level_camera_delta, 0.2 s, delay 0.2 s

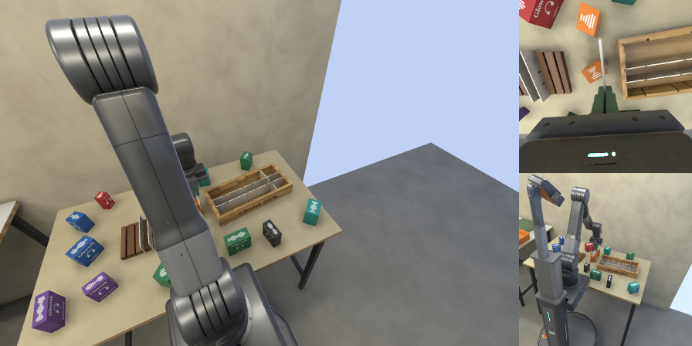R -247 614 521, 0 100 0, 89 0 45, 2. Base. Camera 769, 0 70 72, 100 0 0

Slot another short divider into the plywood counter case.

R603501557500497500498 B500500500
